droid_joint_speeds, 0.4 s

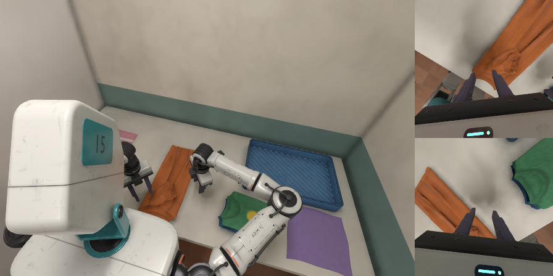R joints 103 39 -94 112 -86 84 124, 444 -125 92, 14 6 -99, -77 -62 -15, 50. L joints 111 38 -100 126 -74 76 133, 332 86 87, 0 -13 -99, 74 -67 9, 50. Torso joints 241. Base. Camera -67 -245 887, 71 14 -69, 25 -96 7

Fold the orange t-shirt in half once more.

[0.02, -0.04, 0.00, 0.31, 0.03, -0.01, 0.75, 0.58, 0.07, -0.02, -0.11, 0.12, -0.08, -0.08, 0.57, 0.58, -0.001, 0.000, 0.000, 0.000]
